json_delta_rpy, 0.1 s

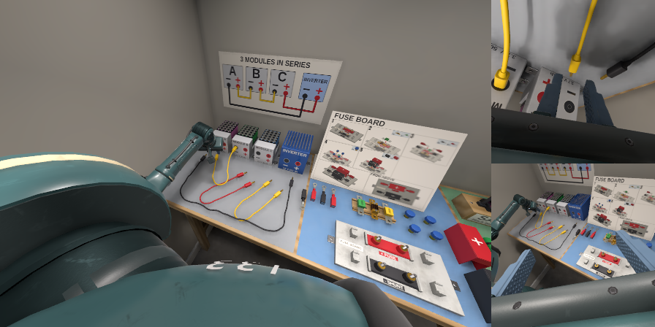R 269 -326 480, 59 70 -40, 76 -65 -2, 110. L 532 515 65, 45 27 -85, -54 84 -1, 30. Base. Head 34 43. Camera 98 46 566, 61 40 -68, 55 -83 0

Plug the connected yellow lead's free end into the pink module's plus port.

{"left": {"position": {"x": 4.8, "y": 2.8, "z": -9.0}}}
